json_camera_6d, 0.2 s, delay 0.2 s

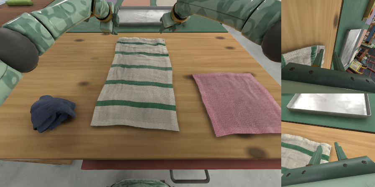R 131 -334 566, -17 -11 98, 93 -35 12, 41. L -131 -339 572, 12 -11 99, 13 -98 -13, 30. Base. Head 0 54. Camera 1144, 0 -58 -81
{"right": {"position": [0.131, -0.334, 0.566], "rotation": [-0.330, -0.931, -0.158, 0.929, -0.350, 0.118], "gripper": 0.041}, "left": {"position": [-0.131, -0.339, 0.572], "rotation": [-0.983, -0.147, 0.106, 0.132, -0.983, -0.131], "gripper": 0.030}, "base": [0.000, 0.000, 0.000], "head": [0.001, 0.951]}

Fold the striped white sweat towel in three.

{"right": {"position": [0.122, -0.311, 0.538], "rotation": [-0.552, -0.822, -0.138, 0.787, -0.569, 0.240], "gripper": 0.041}, "left": {"position": [-0.123, -0.314, 0.546], "rotation": [-0.982, -0.081, 0.170, 0.091, -0.994, 0.052], "gripper": 0.033}, "base": [0.000, 0.000, 0.000], "head": [0.002, 0.951]}
